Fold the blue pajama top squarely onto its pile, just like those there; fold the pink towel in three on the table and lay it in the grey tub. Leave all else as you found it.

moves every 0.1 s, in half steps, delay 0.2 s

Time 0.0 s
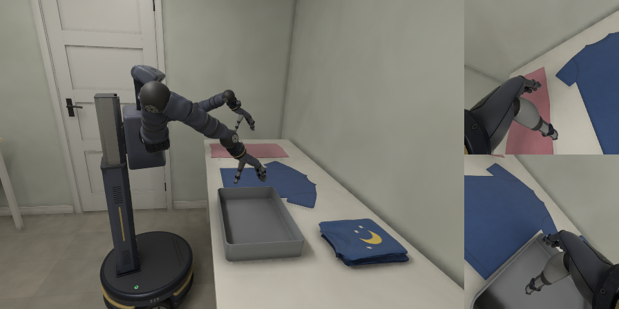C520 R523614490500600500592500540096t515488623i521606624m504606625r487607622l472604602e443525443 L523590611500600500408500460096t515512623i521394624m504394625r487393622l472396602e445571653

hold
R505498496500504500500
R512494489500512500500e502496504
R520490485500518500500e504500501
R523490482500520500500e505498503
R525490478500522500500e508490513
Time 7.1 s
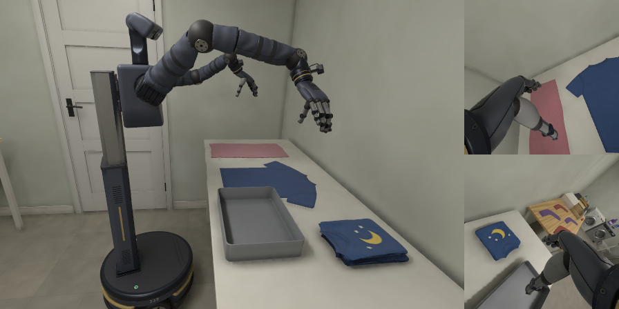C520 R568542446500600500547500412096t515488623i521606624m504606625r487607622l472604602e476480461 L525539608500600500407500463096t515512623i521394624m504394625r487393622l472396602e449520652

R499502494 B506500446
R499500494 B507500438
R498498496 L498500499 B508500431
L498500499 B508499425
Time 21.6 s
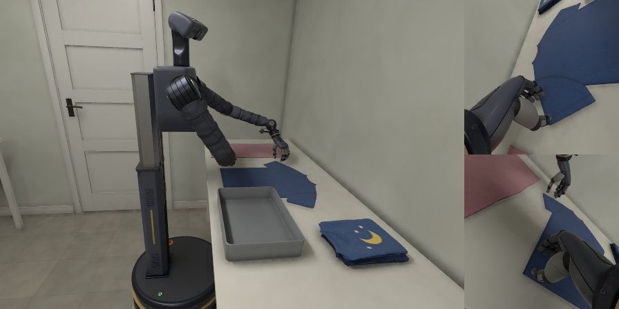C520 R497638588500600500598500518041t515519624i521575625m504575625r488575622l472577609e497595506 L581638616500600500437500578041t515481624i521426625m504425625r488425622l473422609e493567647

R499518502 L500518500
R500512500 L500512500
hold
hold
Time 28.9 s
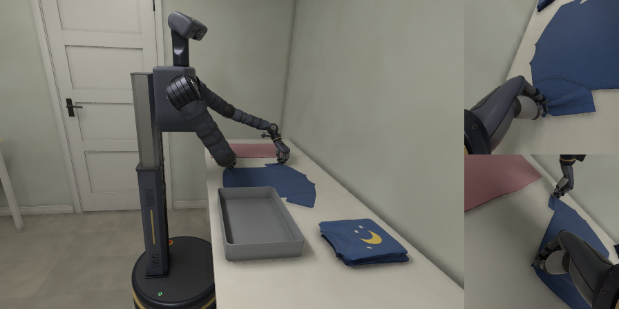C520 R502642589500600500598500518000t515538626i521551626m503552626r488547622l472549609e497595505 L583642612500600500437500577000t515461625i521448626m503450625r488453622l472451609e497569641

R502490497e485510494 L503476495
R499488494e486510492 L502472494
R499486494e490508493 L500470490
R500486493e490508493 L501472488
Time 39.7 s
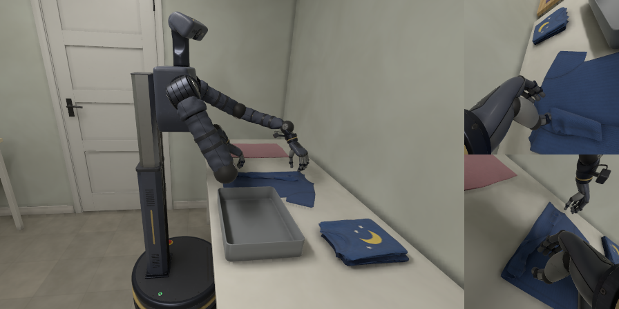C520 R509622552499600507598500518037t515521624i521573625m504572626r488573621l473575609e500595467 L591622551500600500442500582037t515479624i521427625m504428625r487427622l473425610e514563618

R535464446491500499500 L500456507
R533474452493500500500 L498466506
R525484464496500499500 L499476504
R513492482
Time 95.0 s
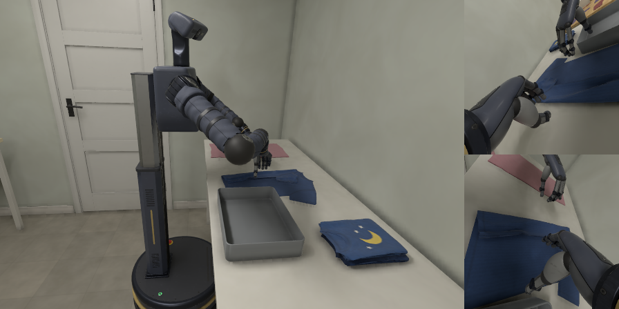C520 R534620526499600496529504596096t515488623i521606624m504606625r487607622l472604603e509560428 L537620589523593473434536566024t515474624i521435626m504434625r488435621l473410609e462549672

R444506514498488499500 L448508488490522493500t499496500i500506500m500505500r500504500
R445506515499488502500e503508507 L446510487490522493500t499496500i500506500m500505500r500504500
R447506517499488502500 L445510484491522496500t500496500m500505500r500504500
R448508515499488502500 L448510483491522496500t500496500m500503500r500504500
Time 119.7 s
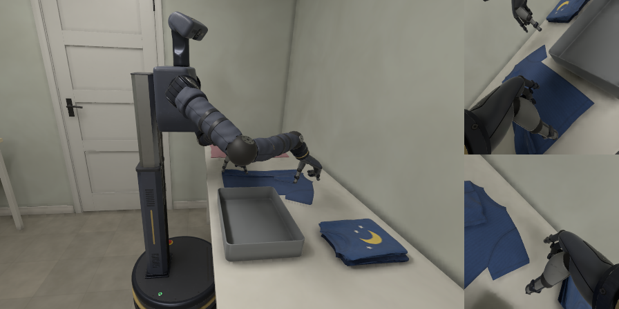C520 R589616497500600500595500530072t515488623i515606624m506544574r490540566l478539560e511561431 L510623530500600500401500514072t515512623i515395624m506456575r490460567l478461560e464605606

Le550482520
Le557478520
Rt500504501i500498500 Lt500496501i500502500e556476517
R500500500503502500500t500516502i500490502 L500500497502498501500t500484502i500510502e540482506
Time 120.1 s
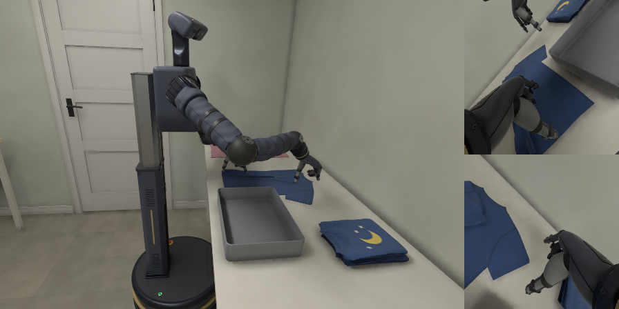C520 R589616497500600500595500530072t515488623i515606624m506544574r490540566l478539560e511561431 L510623530500600500401500514072t515512623i515395624m506456575r490460567l478461560e473602610

R502500501504502501500t500517502i500487502 L499500492503498500500t500483501i500512501e519492491
R502502501506502502500t500514500i500484501 L498502486503498500500t500486501i500515501
R504502501506504502500t500510500i500488500 L497502483504498501500t500488500i500512500
R504504501508504503500t500512500i500489500 L497504483504498501500t499486500i500512500
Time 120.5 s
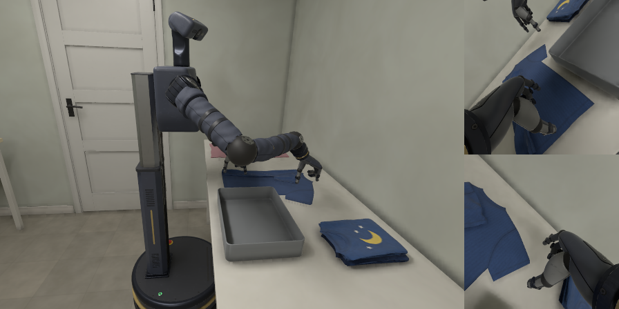C520 R589616498500600502596500529051t515503625i515594626m506544574r490540566l478539560e511561431 L510623529500600501401500513051t516497624i515406625m506456575r490460567l478461560e478600609

R503504502509504501500t500515500i500488500 L497504483503498500500t500487500i500512500
R503506502509504501500i500488500 L497506483503496500500t500489500i500512500
R503508502509504501500t500509500i500488500 L495506482506496499500t500495500
R503508502509504501500t500503499i500494499r500500499 L497506481506496499500t500493499i501509499m500500499r500500498l501500499
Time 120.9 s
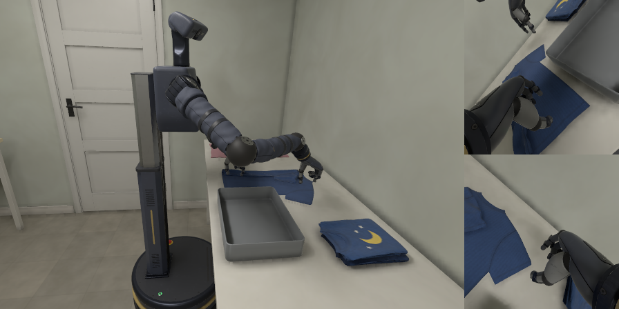C520 R590617498498600508597499526028t515518625i515578626m506544574r490540566l478539560e510562431 L509624526500600504401500511028t515482625i515422626m506456575r490460567l478461560e478601603

R504510501510504502500t500498500i500498500r500501500 L498508482504498501500t500499500i500504500m500501500r500500499l501500500
R504512501510504502500t500501499i500496499 L497510483504498501500t500494499i500508499m500500499l500500499
R503514502510506502500t501513497i502486497m500500498r500500498l501500498 L495510482506496499500t500501500i499499500m500500501r500500501l500500501
R503516502510506502500t500503500i500499500m500500501r501500500l501500500 L497510483506496499500t500494499i500506499m500499500r500499500l500501500
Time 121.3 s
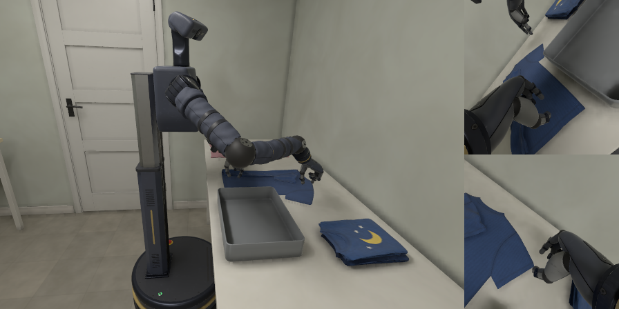C520 R591619499497599515597499523020t515522624i515571625m506544574r490540566l478539560e509564431 L508626522500600507400499509017t515476624i516431625m506457574r490460565l479461559e478601598

R503516500510504502500t501507499i501494499m500500499r500500499l500500499 L498510482506496499500t500501500i500498500m500500501r500500501
R503518500510504502500t500495502i499507502m500500501r500500501l500500501 L497510483506496499500
R502518501510506502500t500496501i499504501 L497510483504496501500
R502520501510506502500 L498512486504496501500l500499500
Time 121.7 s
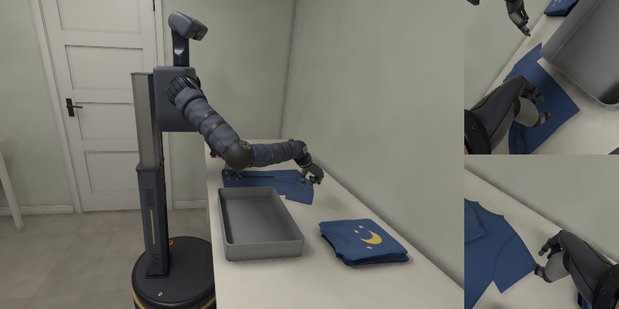C520 R592622499496597523598500520009t516530623i516563624m506543574r490540565l479539559e508566432 L508628518500599512400500506013t515473624i515433625m506456574r490460566l479462559e477601592

R502520501512504501500 L498512486506496499500
R501520498510504500500 L498512486506498499500
R501518498509504501500 L498512486506498499500e504496481
R501520498508504503500 L498512489503498500500e508496486
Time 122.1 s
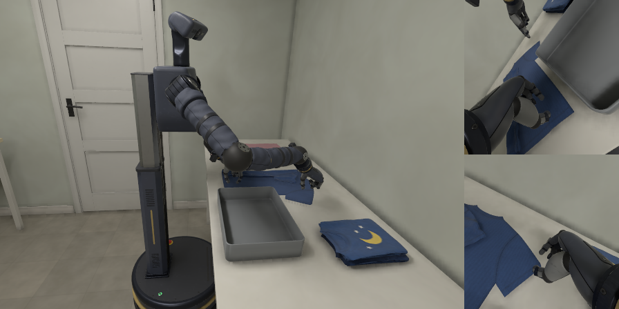C520 R592627500496595531599499516016t515525624i515568625m506543574r490540566l479539559e507568432 L507631515500599515400500503016t515475624i515431625m506457575r490460567l478461559e477601587

R500520500508504503500e499504502 L498512489e511494491
R500520500506504502500e499504502 L499512492e512494494
R500520500503502500500e499504504 L499514492e512494496
R499524502 L497514493e512494496
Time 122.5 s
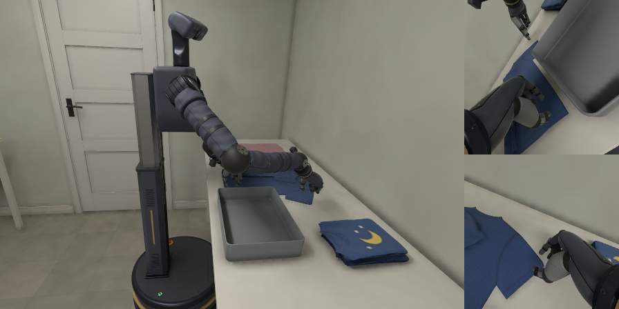C520 R592631500495593536599500513016t515525624i515568625m506543574r490540566l479539559e507569433 L507634513500599517400500502016t515475624i515431625m506457575r490460567l478461559e479600585

R500524500 L497512493e512494496
R500522500 L499512494e512494496
R499520502 L499512494e512494496
R500514500 Le508494499
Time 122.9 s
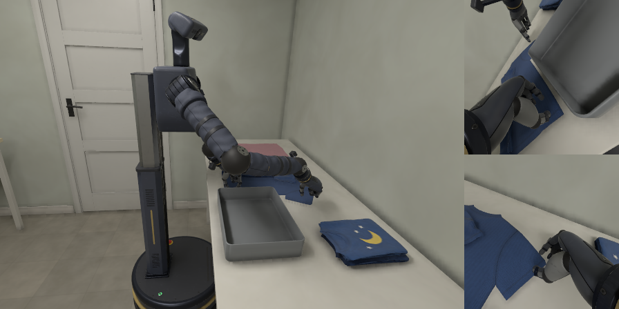C520 R592636500495593537599500513016t515525624i515568625m506543574r490540566l479539559e507571434 L506637511500598517400500502016t515475624i515431625m506457575r490460567l478461559e481599584

R500506500
hold
hold
R499504502 L500506500
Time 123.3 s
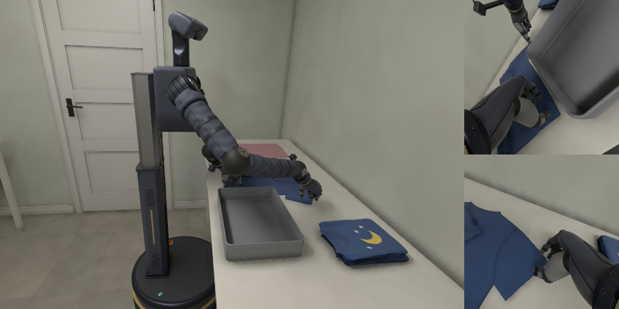C520 R592638500495593537599500512016t515525624i515568625m506543574r490540566l479539559e507571435 L506638511500599517400500502016t515475624i515431625m506457575r490460567l478461559e482598584

R499510502 L500510497
R500514503 L500514497e504498498
R502514501 L500514497e509496497
R500512503 L501514498e506496499
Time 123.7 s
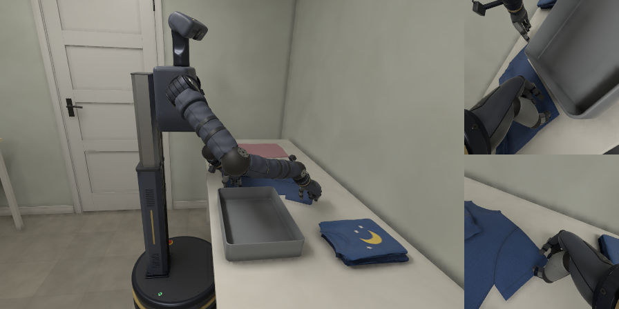C520 R592640500495593537599500512016t515525624i515568625m506543574r490540566l479539559e507572436 L506640510500599517400500502016t515475624i515431625m506457575r490460567l478461559e482598584

R500510503 L501512498
hold
R500502500 Li500499500
Lt500496500i500503500m500500499r500500498l500500499
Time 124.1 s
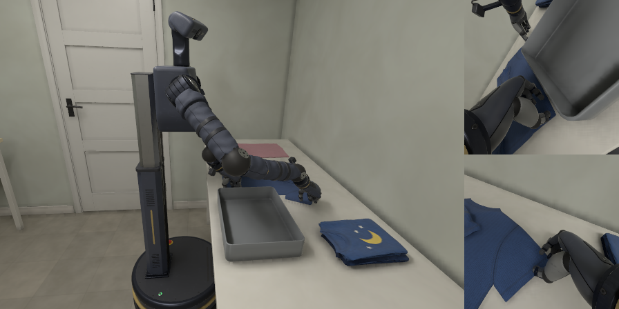C520 R592642500495593537599500512016t515525624i515568625m506543574r490540566l479539559e507573437 L506642510500599517400500502016t515475624i515431625m506457575r490460567l478461559e483598583

Lt501491499i501508499m500500497r500500497l501500497
Lt501489498i501511498r500500497
R500502500 L500502500i500507498m500500497r500500497l501499497
R500504500 Lt500498500i500502500m500500497r500500497
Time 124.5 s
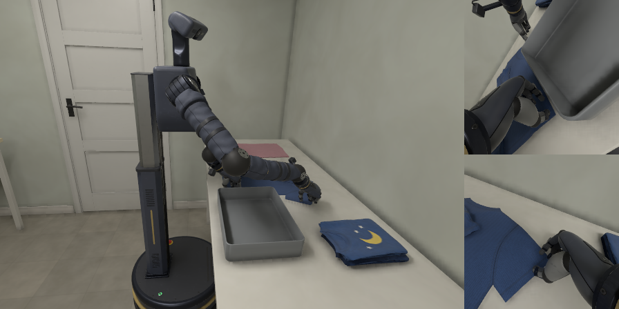C520 R592642500495593537599500512016t515525624i515568625m506543574r490540566l479539559e507573437 L506642510500599517400500502005t516467623i516438624m506457572r490460564l479461557e483598583

R499506502 L498502499t499502501i499498501m500500497r500500497l500500498
R499508502 L498502499t499503501i499497501m500500497r500499498l500500498
L500502500l500500499
Rt499500500i499501500 L502502501i500498501m500499500r500499500l500500501
